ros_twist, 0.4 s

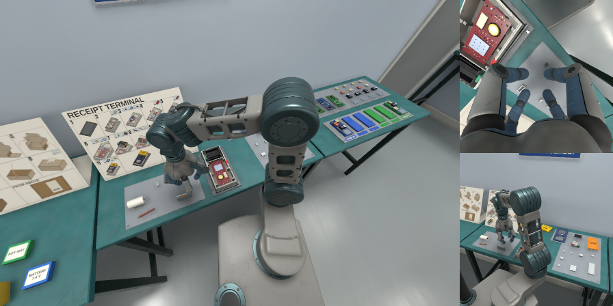R 305 302 83, 0 0 -100, -31 95 0, 46, tips 0 -33 157, 32 0 157, 0 32 157, -31 0 157. Base. Camera 13 159 637, 59 -4 -81, -6 -100 0

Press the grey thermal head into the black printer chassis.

twist: {linear: {x: -0.086, y: 0.046, z: -0.021}, angular: {x: 0.00, y: 0.00, z: 0.00}}
gripper: {position: 0.047}
thumb: {thumb_x: 0.000, thumb_y: -0.003, thumb_z: 0.001}
index: {index_x: 0.005, index_y: 0.000, index_z: 0.002}
middle: {middle_x: 0.000, middle_y: 0.004, middle_z: 0.002}
ring: {ring_x: -0.005, ring_y: 0.000, ring_z: 0.003}
cmd_vel: {linear: {x: 0.000, y: 0.000}, angular: {z: 0.000}}
